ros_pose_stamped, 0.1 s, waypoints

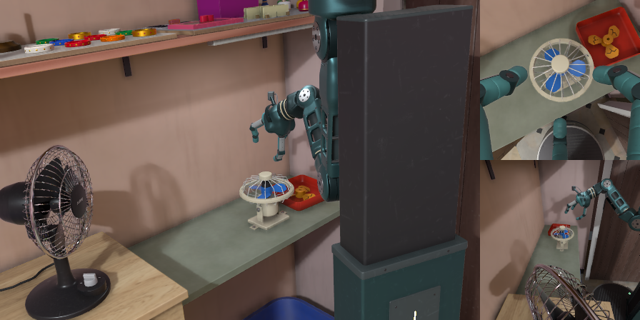R 501 -2 1081, 59 -1 -81, -47 -81 -34, 85, tips 0 -51 152, 44 25 152, -44 25 152. Base. Camera -799 524 1549, 89 -29 -34, -33 -94 -9
pose: {position: {x: 0.5013, y: -0.0016, z: 1.0806}, orientation: {x: -0.905, y: 0.290, z: -0.296, w: 0.091}}
gripper: {position: 0.0848}
thumb: {thumb_x: 0.0000, thumb_y: -0.0506, thumb_z: 0.1524}
index: {index_x: 0.0439, index_y: 0.0254, index_z: 0.1523}
middle: {middle_x: -0.0440, middle_y: 0.0254, middle_z: 0.1522}
base: {forward: 0.0000, left: 0.0000, turn_left: 0.000}

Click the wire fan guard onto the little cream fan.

finished: true
